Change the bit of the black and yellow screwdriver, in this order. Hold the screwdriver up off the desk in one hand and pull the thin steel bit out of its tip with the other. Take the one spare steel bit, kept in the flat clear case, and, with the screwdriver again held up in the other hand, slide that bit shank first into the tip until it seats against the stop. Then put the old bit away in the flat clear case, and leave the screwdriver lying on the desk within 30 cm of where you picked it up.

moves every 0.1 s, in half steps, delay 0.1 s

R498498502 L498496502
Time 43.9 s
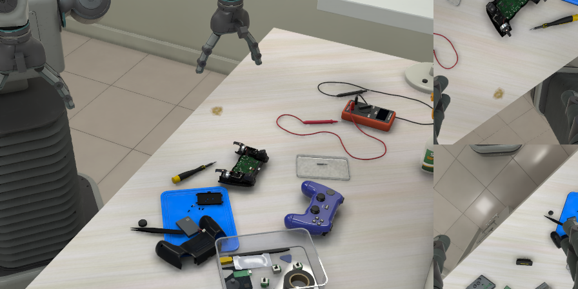C538 R413666489500600500594500535126t500425646i512574647m488574647e317624497 L510690572500600500406500465126t500575645i512426647m488426647e472622659

hold
hold
R496496501
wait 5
R498498502500498498500 L496498499t500499500i500501500m500501500
R503502507499488496500t500506500i500494500m500494500 L495502495500492500500t500494500i500506500m500506500
R510506512497476491500t500512500i500489500m500489500 L492506490500482500500t500488500i500512500m500512500
R517512519497462485500t500511500i500489500m500489500 L491512484500474500500t500489500i500511500m500512500
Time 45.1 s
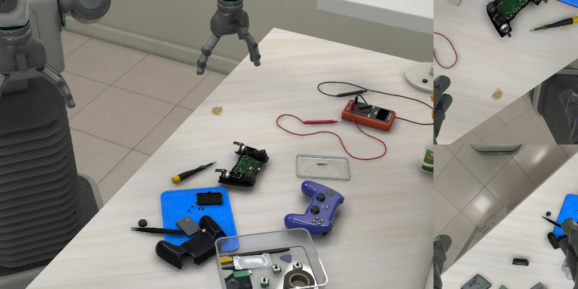C538 R414667490502600500591498541124t500429646i512570647m488570647e317624497 L509691572500600500408500461124t500571646i512430647m488430647e473622659

R522514522495452481500t500509499i500490499m500490499e490520486 L489516480500468500500t500490500i500511500m500511500
R524516525494446479500t500507500i500489500m500489500 L486520475500464498500t500493500i500511500m500511500
R528516525492442478500t500506500i500489500m500489500 L486520475500460498500t500495500i500511500m500511500
R528518525490442478500t500506500i500488500m500488500 L486520475498460500500t500495500i500511500m500511500
